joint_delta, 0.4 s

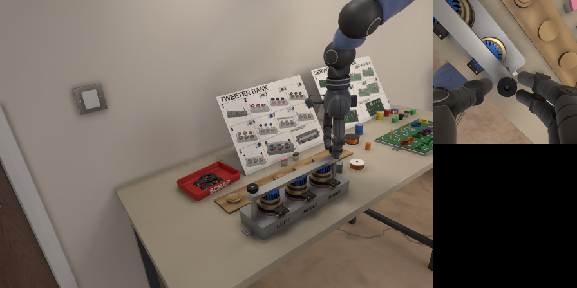R joints 139 26 -135 119 -53 29 -131, 659 -146 998, -1 0 -100, 58 -81 -1, 35, tips 0 -30 177, 15 28 178, -15 28 178. Torso joints 581. Base. Camera 296 594 1382, 71 -58 -40, -66 -74 -11

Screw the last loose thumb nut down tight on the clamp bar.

R515489478504525501261500t500500500i500500500m500500500 B500500500
